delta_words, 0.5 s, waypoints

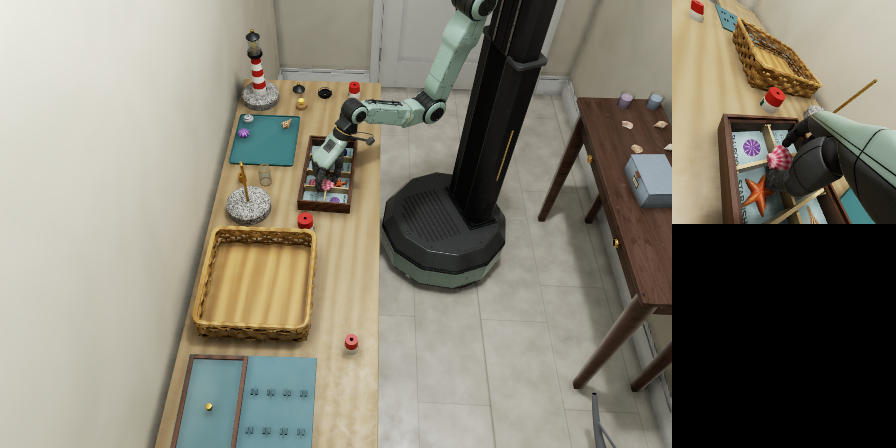R -27 1472 1357, 0 100 0, -77 0 -63, 22, tips 27 41 149, 27 112 150, 8 53 90, -13 48 79. Base. Camera 1522, 0 79 62, 100 0 0

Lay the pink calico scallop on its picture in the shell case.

R right 0 close 22t501511497i500494500m500500500r500500500 B500500500
